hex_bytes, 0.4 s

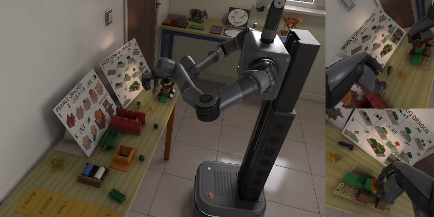R 90 920 1484, 0 100 0, -91 0 41, 0, tips 17 40 107, 24 49 108, 6 44 66, -13 40 58. L -7 807 1273, -1 100 0, 67 0 -74, 30, tips 17 -24 123, 26 -70 125, 6 -70 124, -13 -40 66. Camera 977, 4 59 81, 100 -7 0

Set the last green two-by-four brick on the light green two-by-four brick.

7FC801736800800802FF180080080080080080080080D7DF80080D7FB8057FE800800800802B0E800800800800800800800800800800800800
